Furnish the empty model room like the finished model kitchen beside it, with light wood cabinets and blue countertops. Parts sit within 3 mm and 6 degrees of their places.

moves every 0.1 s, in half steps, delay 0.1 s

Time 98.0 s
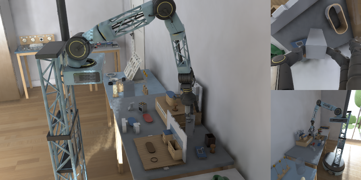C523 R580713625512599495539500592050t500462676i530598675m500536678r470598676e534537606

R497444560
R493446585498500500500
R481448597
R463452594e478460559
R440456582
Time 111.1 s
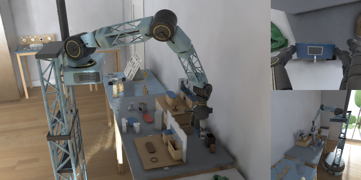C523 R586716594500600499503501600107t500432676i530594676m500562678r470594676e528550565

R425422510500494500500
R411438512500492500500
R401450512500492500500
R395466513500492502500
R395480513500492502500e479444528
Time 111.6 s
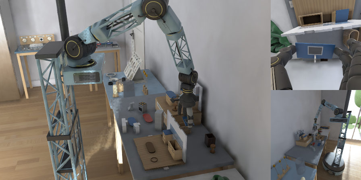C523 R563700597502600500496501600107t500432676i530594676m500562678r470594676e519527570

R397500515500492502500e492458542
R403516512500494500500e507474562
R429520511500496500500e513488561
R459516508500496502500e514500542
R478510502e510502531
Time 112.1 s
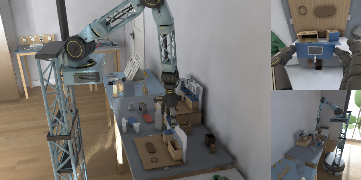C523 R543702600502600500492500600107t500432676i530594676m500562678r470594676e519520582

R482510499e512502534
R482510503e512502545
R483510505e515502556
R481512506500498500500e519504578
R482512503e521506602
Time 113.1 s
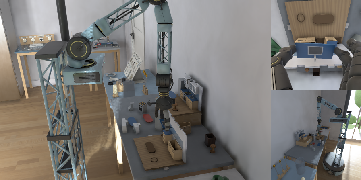C523 R534707601501600500489500599107t500432676i530594676m500562678r470594676e527523616

R443550511500496498500e529568590
R433564510500494498500e533592602
R430574507498494498500
R426582508498494500500
R428584509500494498500
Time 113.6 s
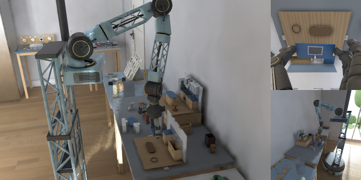C523 R519722603502600500486500599107t500432676i530594676m500562678r470594676e534542639

R428584509500494498500
R428586507
R437578510500496500500
R449568508500496500500
R466552504
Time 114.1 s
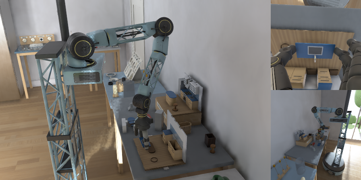C523 R502743605502600500481500598107t500432676i530594676m500562678r470594676e537575656

R484540503
R496528501
R498520500
R500514500
R500512500
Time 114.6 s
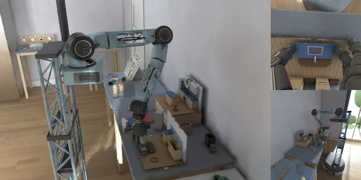C523 R499752605502600500481501598107t500432676i530594676m500562678r470594676e537588659

R500510500
R500508500
R500510500
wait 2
R500508500t500506501m500490501
Rt500501500m500498500
R500506500t500499500m500501500
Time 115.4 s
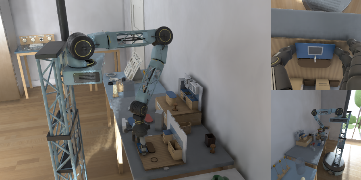C523 R499753605502600500481500598107t500432676i530594676m500562678r470594676e537589659

R500504500
R500502500t500499500m500501500
R498500500t500499500m500502500
Rt500495501i500504498m500505501r500504498
R500498500502500500500t500489501i500513493m500510501r500514492
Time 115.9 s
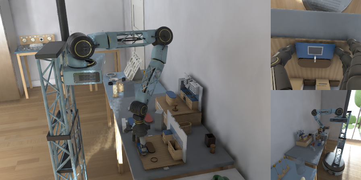C523 R499753605502600500481500598111t500430675i530594676m500565677r470594676e537589659

Rt500486500i500517491m500514500r500520489
R500498500t500491500i500521488m500509500r500520488
Rt500497500i500514491m500503500r500516489
Rt500501500i500511492m500499500r500511492
Rt500502500i500508494m500498500r500507494
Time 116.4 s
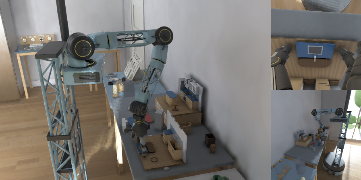C523 R499753606503600501481500598136t500418676i530617663m500577678r470619662e537589658

Rt500503500i500506495
Rt500503500r500502498
R500498500t500501500m500499500
R500486500t500503500i500501499
R500472500500500498500t500502500i500500501m500496501
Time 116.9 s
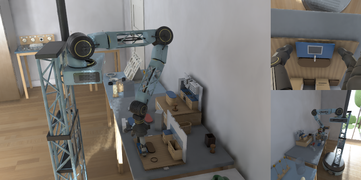C523 R499752606502600501481500598131t500421676i530624657m500575678r470624657e537589658

R495456497501500496500t500505501i500495504m500491502r500496504
R489446496501500492500t500501500i500500499m500499500r500501500
R489452494502500489500t500502500i500500499m500498500r500499500
R489468494502500489500t500500499i500503497m500505499r500502498
R493486497i500503497m500503499
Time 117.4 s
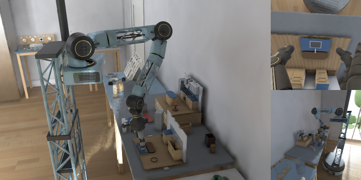C523 R497741605509600502481500598123t500424676i530619662m500571679r470621660e537582660

R498496498i500503497r500505496
Ri500503497
Rr500502498
R500502500i500505496
R500518500
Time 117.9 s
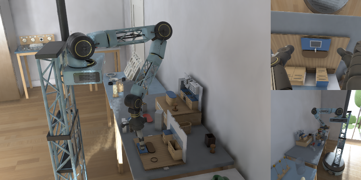C523 R496740605510599502481500598126t500424676i530616665m500574678r470625657e536582661

R500536500
R498550498500502500500i500505496
R498552500i500504496
R498546500
R500534500i500504496
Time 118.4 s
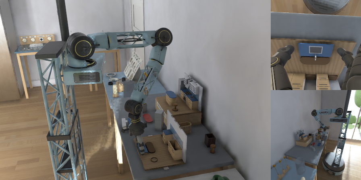C523 R496750605510599502482500598126t500424676i530621660m500574678r470624657e537591660

R500518498
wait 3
R500502500
R500498500
Rt500499501
Rt500499500
hold
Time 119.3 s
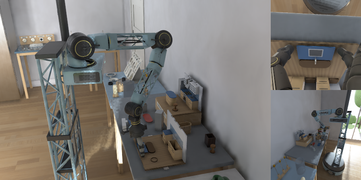C523 R496753604510599502482500598128t500423676i530621660m500574678r470624657e537595660

hold
Rt500504500i500504497m500496500
Rt500505500m500494500
Rt500505500
Rm500494500
Rt500502500m500494500
Rt500502500m500494500
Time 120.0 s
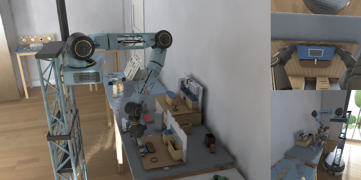C523 R496753604510599502482500598117t500428676i530625657m500568678r470624657e537595660

Rt500503500m500494500
Rt500504500m500494500
Rt500502500m500499500
Rt500503501i500499501m500494501r500499501
Rt500506501i500494505m500488501r500494505
Rt500509501i500493506m500484500r500493506
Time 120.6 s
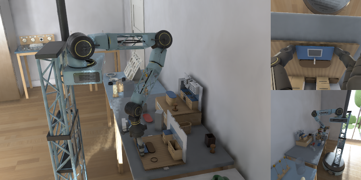C523 R496753604510599502482500598109t500430676i530624657m500562678r470624658e537595660

Rt500509501i500493506m500485500r500492506
R502498500t500511501i500492506m500484500r500492506
R502492500i500492506r500492506
R500484500t500512501i500492506r500492505
R498474500i500492505r500492505
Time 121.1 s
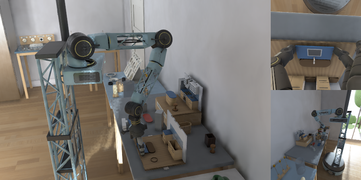C523 R496752605510599502482500598107t500430676i530613667m500560678r470612667e537594660

R500464500i500492505r500492505
R500460498r500492505
R500466500i500494503r500492505
R498478500
Ri500495502
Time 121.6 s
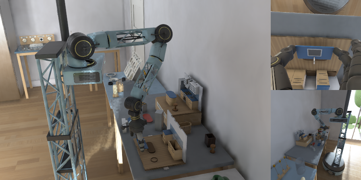C523 R496743605510599502482500598107t500431676i530601673m500560678r470599675e537585660

Ri500495502r500499500
Rt500511501i500495502
hold
R508498497500500498500i500497501r500498501
R519494490501500496500
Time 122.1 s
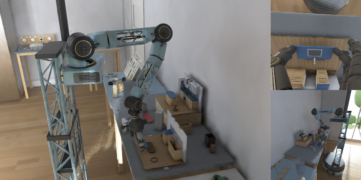C523 R496743605510599502482500598107t500431676i530596676m500561678r470598675e537585660

R536486483501500492500
R551482476502500489500
R566476470504500487500
R577472465503500483500
R586468462503500481500e508470464
